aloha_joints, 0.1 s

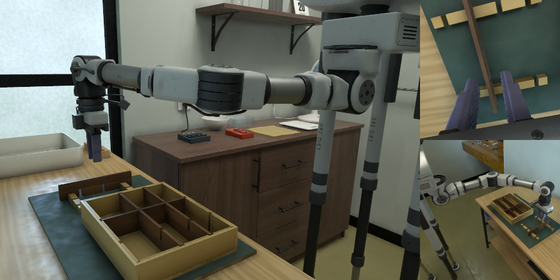R joints -1 91 85 66 90 95 110, 787 -333 919, -1 0 -100, -11 99 1, 26. Torso joints 621. Base. Camera 950 529 1166, -50 -83 -23, -86 51 2
[-0.024, 1.596, 1.492, 1.144, 1.576, 1.659, 1.913, 0.24, 0.621, 0.000, 0.000, 0.000]

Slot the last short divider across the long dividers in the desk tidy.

[0.007, 1.597, 1.496, 1.104, 1.582, 1.650, 1.922, 0.24, 0.621, 0.000, 0.000, 0.000]
